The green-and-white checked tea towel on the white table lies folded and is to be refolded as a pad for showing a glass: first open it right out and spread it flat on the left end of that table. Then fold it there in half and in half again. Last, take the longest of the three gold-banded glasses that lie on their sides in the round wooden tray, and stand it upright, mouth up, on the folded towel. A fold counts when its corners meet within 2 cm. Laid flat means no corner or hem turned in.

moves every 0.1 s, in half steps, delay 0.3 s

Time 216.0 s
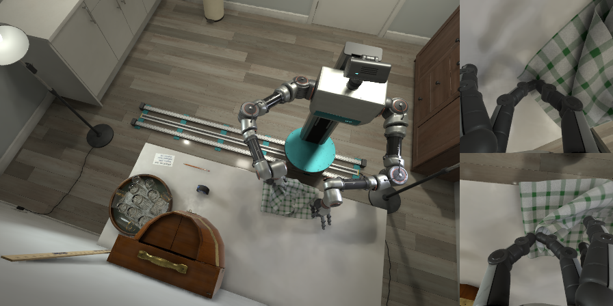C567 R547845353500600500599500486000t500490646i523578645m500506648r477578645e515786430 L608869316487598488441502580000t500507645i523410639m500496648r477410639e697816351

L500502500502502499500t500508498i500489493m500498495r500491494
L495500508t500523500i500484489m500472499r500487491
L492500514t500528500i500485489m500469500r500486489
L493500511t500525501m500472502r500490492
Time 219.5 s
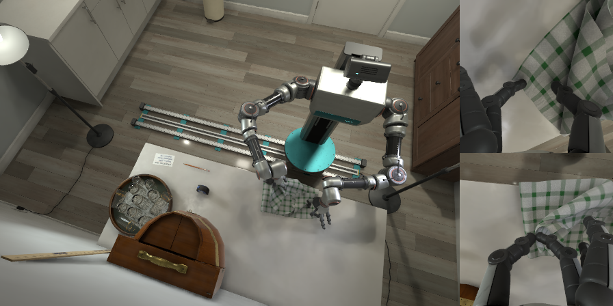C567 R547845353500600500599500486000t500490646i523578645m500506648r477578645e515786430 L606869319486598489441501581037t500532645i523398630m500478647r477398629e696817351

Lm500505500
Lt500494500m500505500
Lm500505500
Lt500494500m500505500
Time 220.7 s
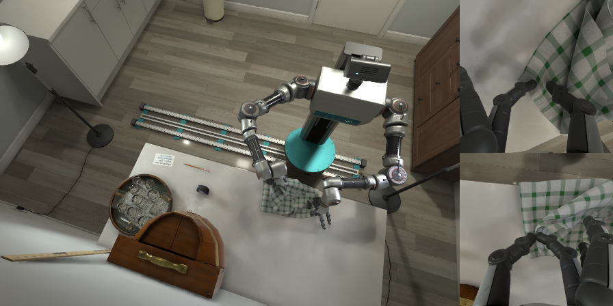C567 R547845353500600500599500486000t500490646i523578645m500506648r477578645e515786430 L606869319486598489441501581012t500524645i523398630m500494647r477398629e696817351

Lt500494499
Lt500493499
hold
Lt500494500
Lt500494500
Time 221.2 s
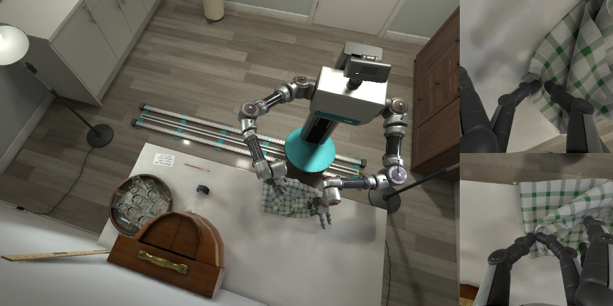C567 R547845353500600500599500486000t500490646i523578645m500506648r477578645e515786430 L606869319486598489441501581004t500521645i523398630m500499647r477398629e696817351

hold
Lt500493499
Lt500493499
Lt500493499
Lt500493499
Lt500493499
Lt500493499
Lt500493499
Lt500493499
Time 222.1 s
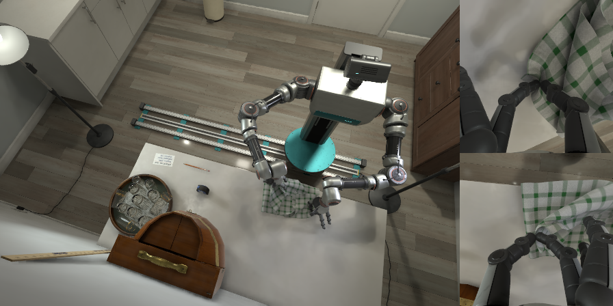C567 R547845353500600500599500486000t500490646i523578645m500506648r477578645e515786430 L606869319486598489441501581000t500513646i523398630m500499647r477398629e696817351

Lt500493499
Lt500493499
Lt500493499
Lt500493499
Lt500492499
Lt500493497m500509496
Lt500483491i500501501m500524486r500504503
Lt500474485i500505504m500537474r500506505
Lt500471482i500508506m500541468r500506505
Li500507506r500506505
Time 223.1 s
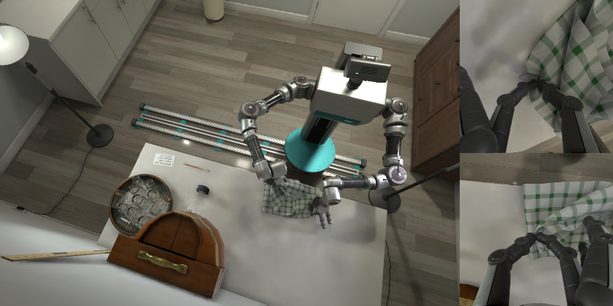C567 R547845354500600500599500486000t500490646i523578645m500506648r477578645e515786430 L606869319486598489441501581000t500509647i523398630m500496649r477398629e696816351

Li500506505m500540469r500506505
Li500507504r500507505
Lt500473483r500507504
L502508499i500503502r500507504
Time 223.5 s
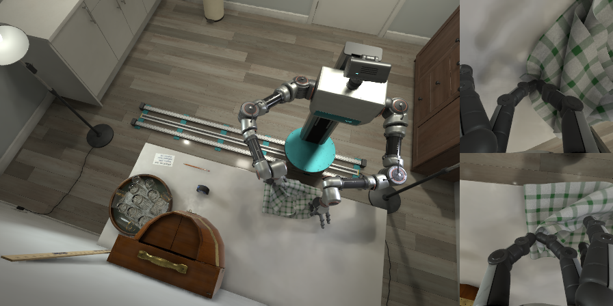C567 R547845353500600500599500486000t500490646i523578645m500506648r477578645e515786430 L606869318486598489441501581000t500507645i523405636m500497648r477405635e696817351

L502502499i500499499r500507504
L502494499r500507504
L502484499r500507504
L500480500t500477487i500497498m500535476
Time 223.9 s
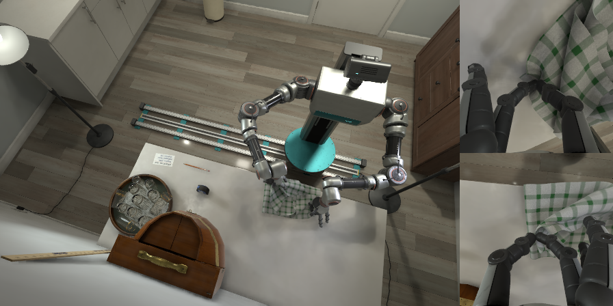C567 R547845353500600500599500486000t500490646i523578645m500506648r477578645e515786430 L606869318487598489441501581000t500507645i523415642m500497648r477412640e696817351

L500482500t500483491i500497498m500527483r500505502
L499488498t500485493m500524486r500503501
Lt500482491i500496497m500528483
L500500500t500480489m500532479r500501500
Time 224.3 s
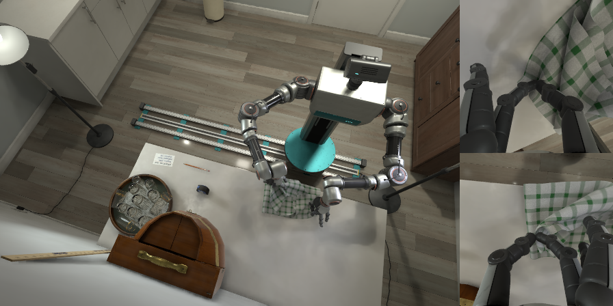C567 R547845353500600500599500486000t500490646i523578645m500506648r477578645e515786430 L606866318487598489441501581000t500507645i523416643m500497648r477420644e696815351

Lt500477487i500495497m500535476
Lt500499500i500489493m500500499r500490495
Li500486490r500483491
Li500488491m500499499r500483490
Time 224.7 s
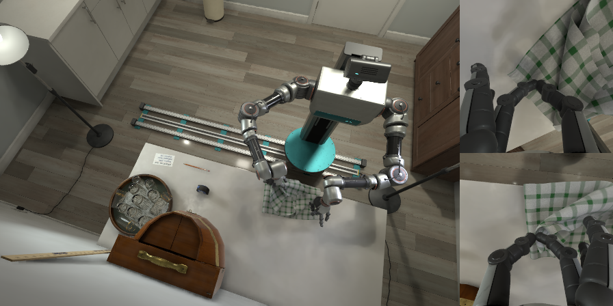C567 R547845353500600500599500486000t500490646i523578645m500506648r477578645e515786430 L606865318487599489441501581000t500507645i523416643m500496648r477423645e695814351

Lt500505500i500492493m500496499r500487492
Lt500516500i500493494m500484499r500490493
Lt500523500i500493494m500477499r500492493
Lt500522499m500478499
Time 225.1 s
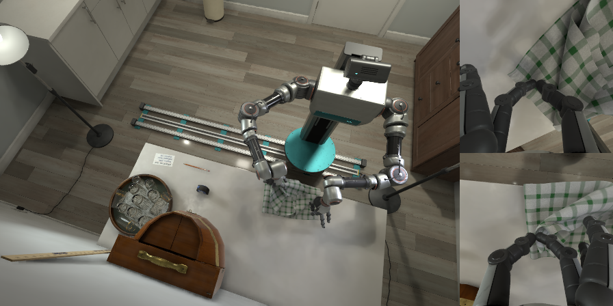C567 R547845353500600500599500486000t500490646i523578645m500506648r477578645e515786430 L606865318487599489441501581000t500508646i523406636m500492648r477406636e696814351

Li500494495r500497497
Li500494495r500498498
Li500496496
Li500497497
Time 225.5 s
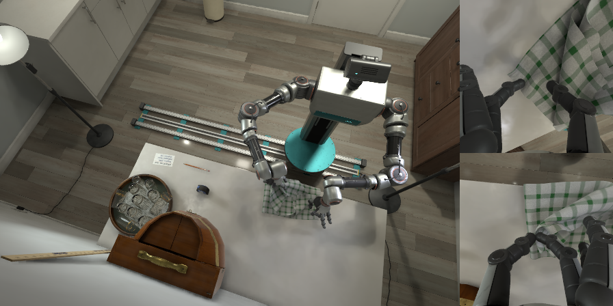C567 R547845353500600500599500486000t500490646i523578645m500506648r477578645e515786430 L606865318487599489441501581038t500528646i523403634m500472647r477401633e696814351

Lr500498498
Lr500495496
hold
hold
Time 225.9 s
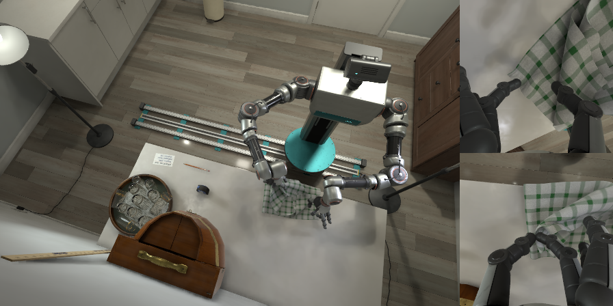C567 R547845353500600500599500486000t500490646i523578645m500506648r477578645e515786430 L606865318487599489441501581048t500533645i523398630m500468647r477403634e696814351

L500510500499500498500
L500518500r500498498
L500518500497500499500
L500514500
Lr500497498
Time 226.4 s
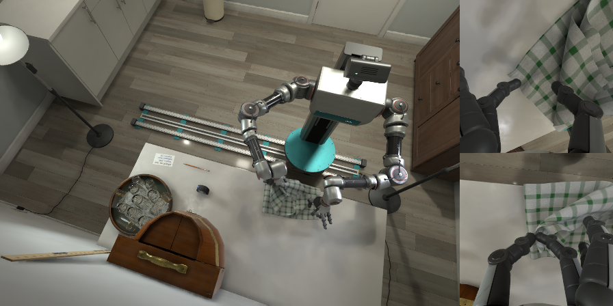C567 R547845353500600500599500486000t500490646i523578645m500506648r477578645e515786430 L606866318487599489441502581048t500533645i523398629m500468647r477399631e695815351

hold
Lr500498498
hold
hold
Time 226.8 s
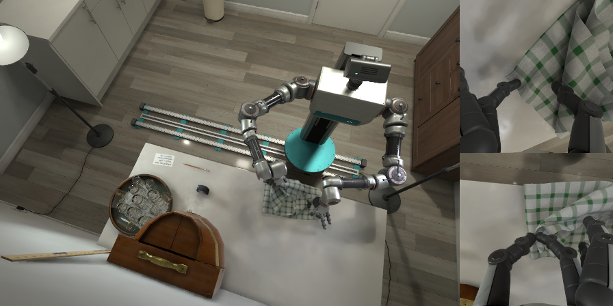C567 R547845353500600500599500486000t500490646i523578645m500506648r477578645e515786430 L606869318488598487441503581048t500533645i523398629m500468647r477399630e695816351

L500504500
L500506500
hold
hold
Lt500495500m500505500
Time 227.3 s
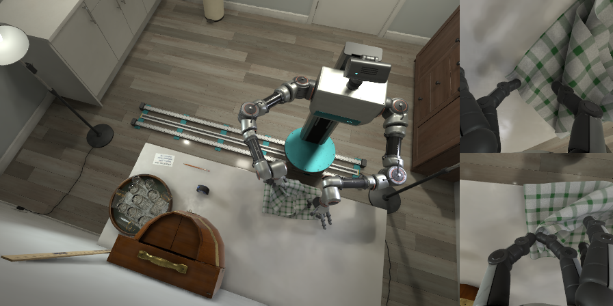C567 R547845353500600500599500486000t500490646i523578645m500506648r477578645e515786430 L606869318488598487441503581048t500533645i523398629m500468647r477397629e695817351

hold
Lm500505500
Lt500495500m500505500
Lm500505500
L500502500t500495500m500505500
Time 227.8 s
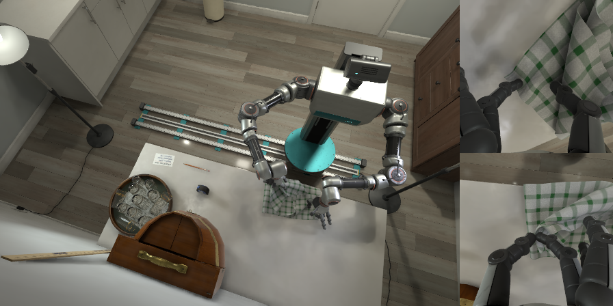C567 R547845353500600500599500486000t500490646i523578645m500506648r477578645e515786430 L606869318488598488441503581040t500530645i523398629m500472647r477397629e695817351

Lm500505500
Lt500495500m500505500
Lt500495500m500505500
Lt500495500m500505500
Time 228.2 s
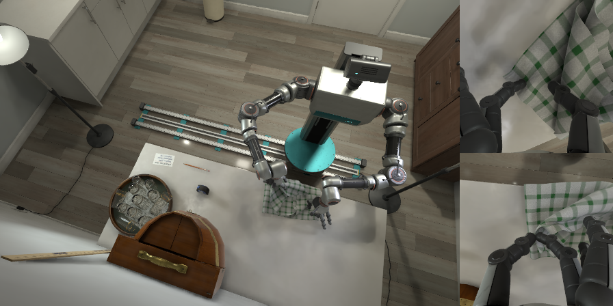C567 R547845353500600500599500486000t500490646i523578645m500506648r477578645e515786430 L606869318488598488441503581032t500527645i523398629m500477647r477397629e695817351

Lt500495500m500505500
Lt500495500m500505500
Lt500495500m500505500
Lt500495500m500505500
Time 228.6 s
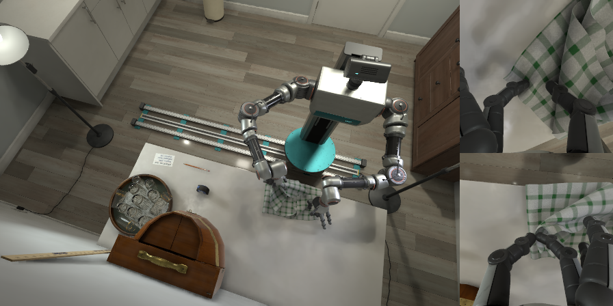C567 R547845353500600500599500486000t500490646i523578645m500506648r477578645e515786430 L606869318487598488441503581023t500523645i523398629m500483647r477397629e695817351

Lt500494500m500505500
Lt500494500m500505500
Lt500494500m500505500
Lt500494500m500505500
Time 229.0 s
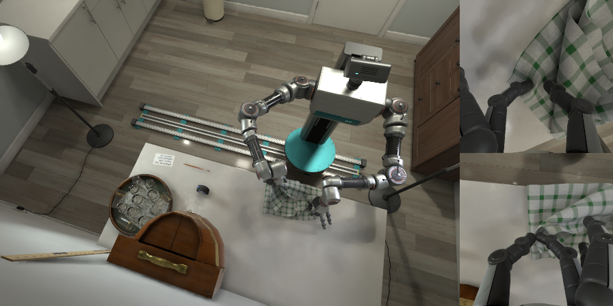C567 R547845353500600500599500486000t500490646i523578645m500506648r477578645e515786430 L606869318487598488441503581014t500520645i523398629m500488647r477397629e695817351

Lt500494500m500505500
Lt500493500m500506500
Lt500493499m500506499
Lt500493499
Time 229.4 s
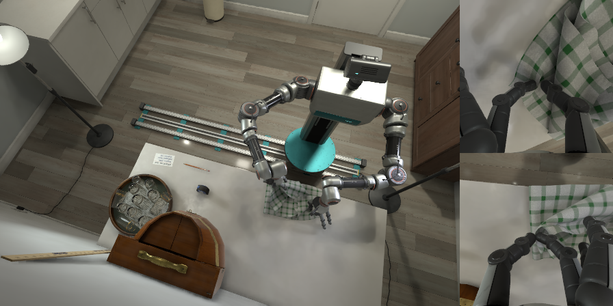C567 R547845353500600500599500486000t500490646i523578645m500506648r477578645e515786430 L606869318487598488441503581003t500515646i523398629m500494647r477397629e695817351

Lt500492499m500505499
Lt500492496i500501501m500511495r500501501
Lt500482491i500505504m500526485r500506505
Lt500472484i500506505m500539472
Lt500470482i500506505m500541469r500506505
Li500506505r500506505
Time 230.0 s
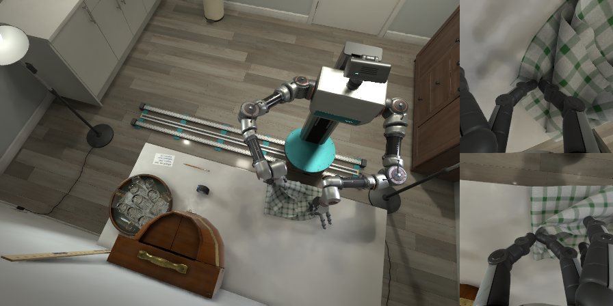C567 R547845353500600500599500486000t500490646i523578645m500506648r477578645e515786430 L606869319487598488441503581000t500512647i523398629m500495648r477397629e695817351

Li500506505r500506505
Li500507505r500507505
Li500507504r500507505
Li500506504r500504503
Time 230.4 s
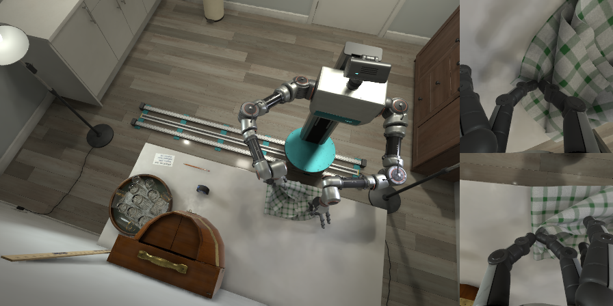C567 R547845353500600500599500486000t500490646i523578645m500506648r477578645e515786430 L606869318487598488441503581000t500512646i523405635m500496647r477405635e695817351

R500498500 L502500499500502500500i500507504r500504502
R502486499500494500500 L507484500502508499500i500507504r500501501
R505468497500486500500 L514460501502514499500i500505502
R508448498500478500500 L523434503503524498500t500472484i500504502m500538473r500503501e520458490
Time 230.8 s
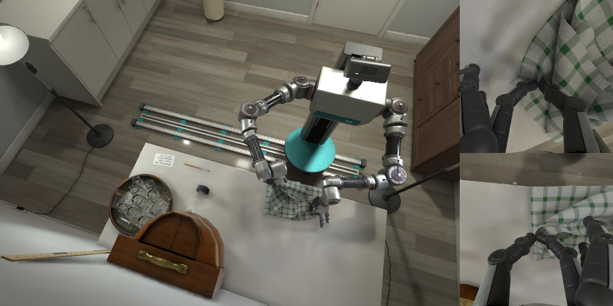C567 R547845353500600500599500486000t500490646i523578645m500506648r477578645e515786430 L606869318487598488441503581000t500512646i523412640m500496647r477411640e695817351

R508434498500472500500 L530416503505530497500t500478489i500504502m500530481r500502501e524446490
R505432492498470501500 L534410498502532496500t500482492i500505502m500524487r500502501
R500438488499470503500 L541414491500532496500t500480490i500504501m500528484r500504502
R496446486496470505500 L551422483497530495500t500477488m500531480r500503502
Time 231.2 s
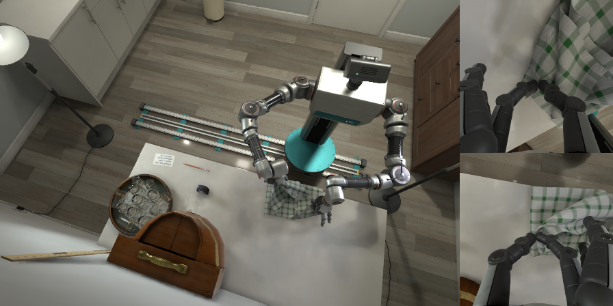C567 R548837353500600500600500499000t500491645i523578645m500506648r477578645e516782429 L610858319487599491453502588000t500512646i523419644m500496647r477414642e700809349

R495454484492470507500 L558428476494528494500t500478489m500530482
R491458485492470507500 L561430473491526494500t500481491m500526485r500502501
R490458483492470507500 L561432470490526492500t500484492m500522488r500500499
R490460483491472505500 L563432469490526492500r500499499
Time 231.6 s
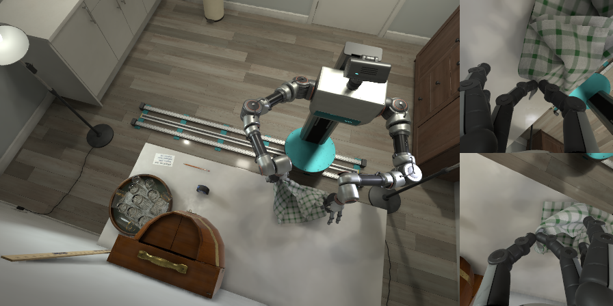C567 R548824350498600497598503522000t500491645i523578645m500506648r477578645e518777428 L620840316488599493476504597000t500512646i523424645m500496647r477417643e707800348

R489460481491472505500 L563432469491526494500i500499500r500501500e539458502
R487458482492472507500 L563434469491526494500r500503501
R488458484492472507500 L564434470490526492500
R488460484491472505500 L564434470490526492500r500504501e543448513
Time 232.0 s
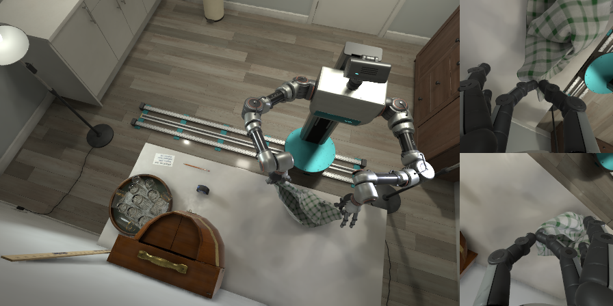C567 R546816347495599491591508540000t500491645i523578645m500506648r477578645e519774428 L632827311491599488493511599000t500512646i523424645m500496647r477418643e714794348

R488460484490472506500 L560434471490526495500r500502501e542444515
R490460487490472511500 L553442475489526493500t500482492m500524487
R491462489491472512500 L548450478487528494500t500483493m500522489
R491464489491472512500 L541456480485530495500
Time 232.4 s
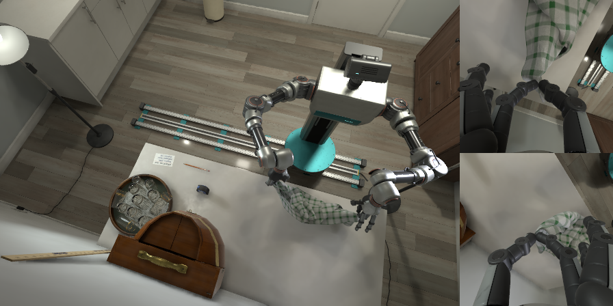C567 R543807343494598484580515558000t500491645i523578645m500506648r477578645e521770428 L647812304493598483514518597000t500512646i523422645m500496647r477421645e723784350

R490464492489472513500 L538458482482530494500
R490464495489472513500 L539460483482528494500t500483492m500522488
R491464496491474512500 L539460483485528495500
R491464494491474512500 L541458482485530495500
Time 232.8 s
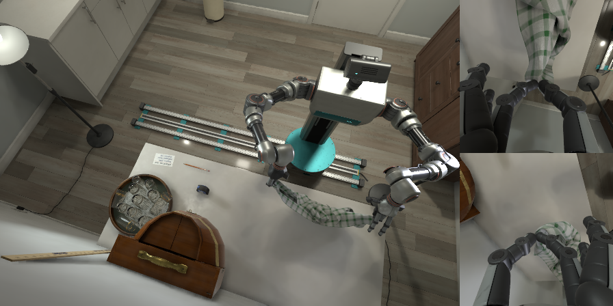C567 R540797339490596474561527574000t500491645i523578645m500506648r477578645e521767430 L659799298493596473539527588000t500513646i523422645m500496647r477422645e732778353

R491468494491474512500m500461470 L538460482485530495500
R492472495492478510500t500524485 L531468486488524496500
R495480496494484509500 L522478489491516496500
R496490498t500516492i500502499m500474483r500501499 L509488495
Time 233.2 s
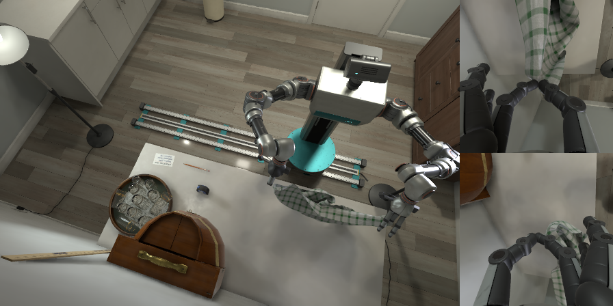C567 R538790338487593466544536582000t500493644i523578645m500503647r477578645e521765432 L666791295490593465556534575000t500512646i523422645m500496648r477422645e738776354

Rt500517491i500504498m500473482r500503498 L503496498497502499500
R500502500500500500500i500505498m500472481r500505498
Rt500515492i500496502m500475484r500496502
R500500500t500510494i500493503m500481488r500493503
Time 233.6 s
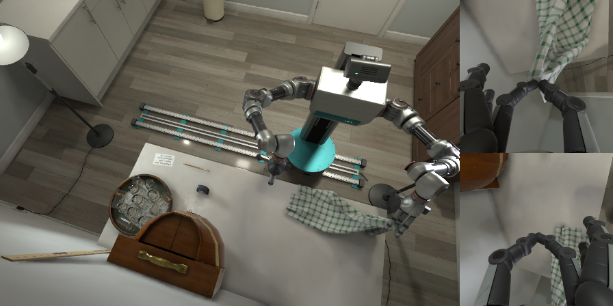C567 R537785337486591460532542585000t500493644i523578645m500504647r477578645e520764433 L671786293487591460566538565000t500512646i523422645m500496648r477422645e742776356

R500496500t500505497m500489493r500493503 L500498500e501492502
R500490500t500499499i500493503m500497497r500493503e501484502 L500490500e502482503
R500478500i500503499m500497498r500503499e499472503 L501476502e501474502
R501464502i500509496r500509496e498464501 L501464502e500466500
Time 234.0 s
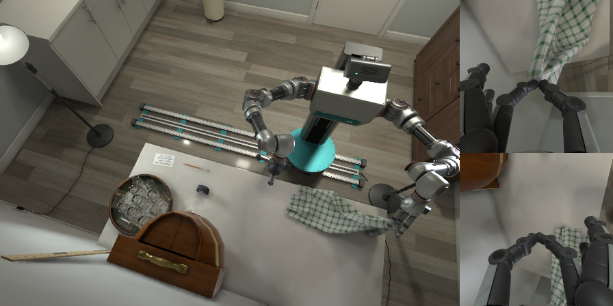C567 R537785337486591460532542585000t500493644i523576646m500505647r477576646e520764433 L671786293487591460566538564000t500512646i523422645m500496648r477422645e742775356

R501456502i500513494r500513494e500458500 L498456501e500458500
R500448500i500512494r500512494e503454498 L500450500e496452500
R499450498i500508495r500508495e503454498 L500450500e496454500
R500456500i500505497r500505497e500458500 L500456500e498458501
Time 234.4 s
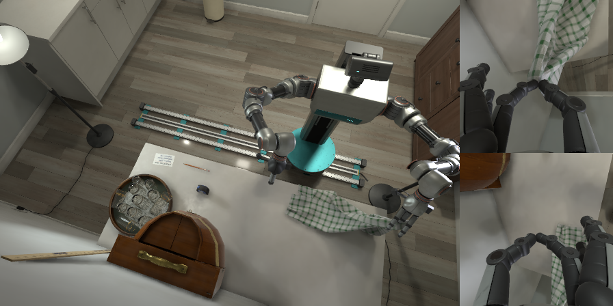C567 R537780337486591460532542585000t500491644i523577646m500506647r477576646e520758433 L671781293487591460566538564000t500512646i523422645m500496648r477422645e742770356

R500460500i500503498r500503498e500460500 L500460500e500460500
R500460500r500503499e500460500 L500460500e500460500
R500458500i500501499r500502499e500458500 L500458500e500458500
R500458500i500501499e500458500 L500458500e500458500
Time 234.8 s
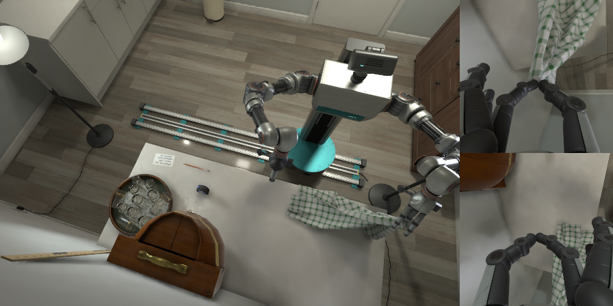C567 R537769337486591460532542585000t500491643i523589639m500506647r477588639e521746433 L671769293487591460566538565000t500512646i523422645m500496648r477422645e742758356

R500458500r500501499e500458500 L500458500e500458500
R500460500r500500499e500460500 L500460500e500460500
R500462500e500460500 L500460500e500460500
R500460500e500460500 L500460500e500460500
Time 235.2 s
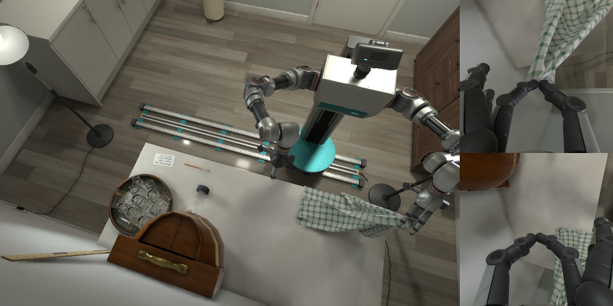C567 R537761337486591460532542585000t500491643i523590639m500506647r477591639e521739433 L671761293487591460566538565000t500512646i523422645m500496648r477422645e742751356

R500460500e498460501 L500460500e500460500
R500460500e498460501 L500460500e500460500
R500460500e498460501 L500460500e502460499
R500466500e497462502 L500466500e504462500
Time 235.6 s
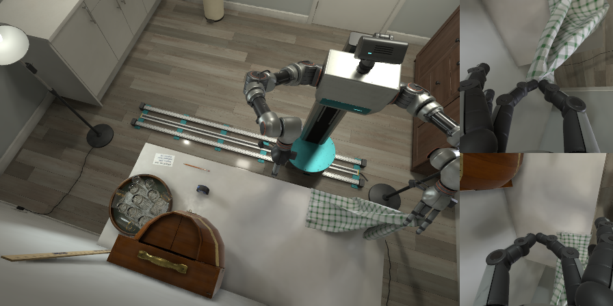C567 R537750337486591460532542585000t500491643i523590638m500506647r477590638e521728433 L671751293487591460566538565000t500512646i523422645m500496648r477422645e741740356

R500478500e497470502 L501478502t500482492m500523487e504470500
L501490502t500479490m500527484
R500498500 Lt500477488m500531480
L499500498t500474486m500534477
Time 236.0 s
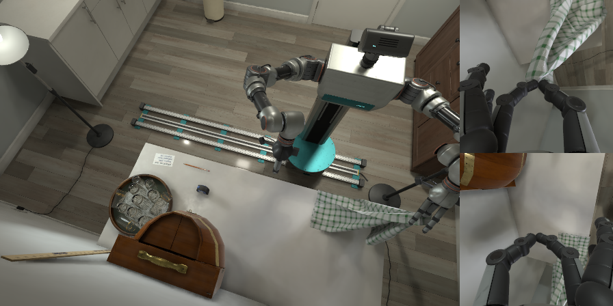C567 R537742337486591460532542585000t500491643i523590638m500506647r477591638e520720433 L671743293487591460566538564000t500512646i523422645m500496648r477422645e742732356

Lt500472484m500537473
L500498500t500470482m500540470
hold
hold
